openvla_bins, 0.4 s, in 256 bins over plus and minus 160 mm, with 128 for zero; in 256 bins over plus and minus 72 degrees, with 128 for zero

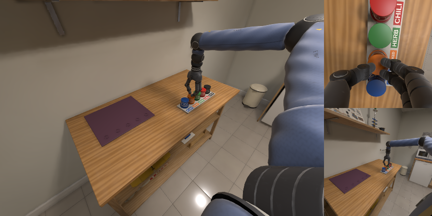R 228 -117 948, 2 77 64, 67 47 -58, 9, tips 0 -17 176, 15 15 178, -15 15 178. Base. Head -24 40. Camera 627, 0 -76 -64

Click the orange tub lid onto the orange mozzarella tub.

127 132 130 128 128 128 17 128 128 128 128 128 128 128 128 128 128 128 128 128 128
